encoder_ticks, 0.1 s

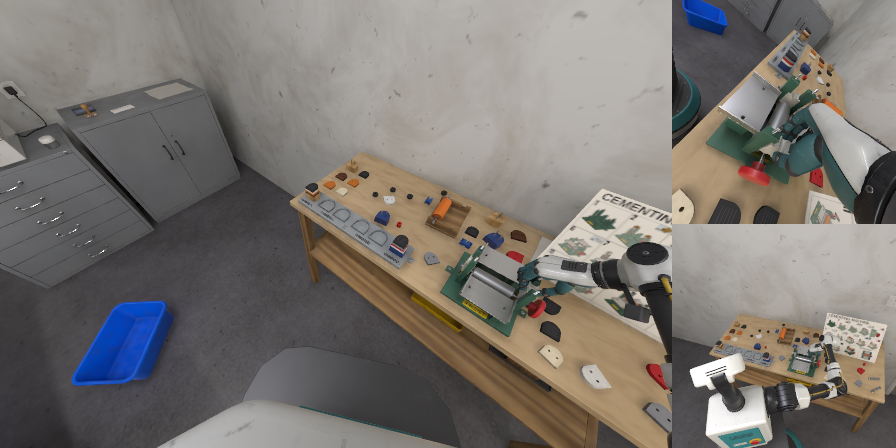R joints 15 54 84 87 -83 -64, 433 -455 109, 1 2 -100, 50 86 3, 17, tips 15 29 124, 22 61 125, 4 61 125, -13 57 122, -28 58 109. Torso joints 388. Base. Camera 75 9 687, 64 13 -76, 19 -98 -1
2222,2665,2999,3043,1098,1322,17,15,29,124,22,61,125,4,61,125,-13,57,122,-28,58,109,388,0,0,2048

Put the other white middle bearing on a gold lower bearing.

2223,2643,2975,3023,1103,1300,2,18,50,117,20,50,121,5,53,122,-12,52,120,-28,58,109,388,0,0,2048
